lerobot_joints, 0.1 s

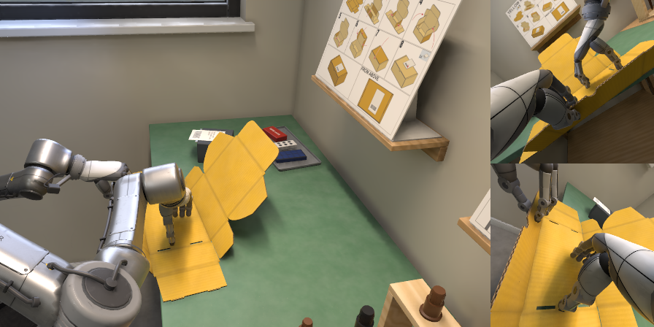R joints 49 37 -72 112 47 -51 17, 537 17 829, 0 1 -100, 36 93 1, 90, tips 10 -2 134, 25 104 136, 6 104 136, -11 105 131. L joints -18 10 -40 131 -34 -58 33, 438 123 852, 41 -3 -91, -91 7 -41, 0, tips 17 -41 134, 25 -55 134, 5 -53 135, -11 -52 131. Torso joints 752. Base. Camera 446 -803 1495, 28 82 -51, 95 -30 3
{"right_j1.pos": 49.0, "right_j2.pos": 37.2, "right_j3.pos": -72.0, "right_j4.pos": 112.3, "right_j5.pos": 47.0, "right_j6.pos": -50.9, "right_j7.pos": 16.7, "right_grip.pos": 86, "right_thumb_x.pos": 10.0, "right_thumb_y.pos": -1.9, "right_thumb_z.pos": 134.0, "right_index_x.pos": 25.0, "right_index_y.pos": 103.6, "right_index_z.pos": 135.9, "right_middle_x.pos": 6.5, "right_middle_y.pos": 104.1, "right_middle_z.pos": 135.6, "right_ring_x.pos": -11.1, "right_ring_y.pos": 104.8, "right_ring_z.pos": 131.3, "left_j1.pos": -17.5, "left_j2.pos": 10.2, "left_j3.pos": -40.0, "left_j4.pos": 131.4, "left_j5.pos": -34.4, "left_j6.pos": -58.2, "left_j7.pos": 33.4, "left_grip.pos": 0, "left_thumb_x.pos": 17.1, "left_thumb_y.pos": -41.3, "left_thumb_z.pos": 133.6, "left_index_x.pos": 24.7, "left_index_y.pos": -54.8, "left_index_z.pos": 134.1, "left_middle_x.pos": 5.1, "left_middle_y.pos": -53.2, "left_middle_z.pos": 135.1, "left_ring_x.pos": -10.6, "left_ring_y.pos": -51.5, "left_ring_z.pos": 131.0, "t1.pos": 751.6, "forward.pos": 0.0, "left.pos": 0.0, "turn_left.pos": 0.0}

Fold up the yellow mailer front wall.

{"right_j1.pos": 49.0, "right_j2.pos": 37.2, "right_j3.pos": -72.0, "right_j4.pos": 112.3, "right_j5.pos": 46.9, "right_j6.pos": -50.9, "right_j7.pos": 16.7, "right_grip.pos": 87, "right_thumb_x.pos": 9.8, "right_thumb_y.pos": -2.2, "right_thumb_z.pos": 133.9, "right_index_x.pos": 24.9, "right_index_y.pos": 103.9, "right_index_z.pos": 136.1, "right_middle_x.pos": 6.5, "right_middle_y.pos": 103.6, "right_middle_z.pos": 135.5, "right_ring_x.pos": -11.1, "right_ring_y.pos": 104.6, "right_ring_z.pos": 131.3, "left_j1.pos": -17.6, "left_j2.pos": 10.2, "left_j3.pos": -40.0, "left_j4.pos": 131.3, "left_j5.pos": -34.3, "left_j6.pos": -58.1, "left_j7.pos": 33.5, "left_grip.pos": 0, "left_thumb_x.pos": 22.1, "left_thumb_y.pos": -81.4, "left_thumb_z.pos": 111.5, "left_index_x.pos": 20.6, "left_index_y.pos": -35.8, "left_index_z.pos": 124.1, "left_middle_x.pos": 5.2, "left_middle_y.pos": -39.5, "left_middle_z.pos": 127.3, "left_ring_x.pos": -10.6, "left_ring_y.pos": -46.0, "left_ring_z.pos": 128.3, "t1.pos": 751.6, "forward.pos": -0.1, "left.pos": -0.1, "turn_left.pos": 0.0}
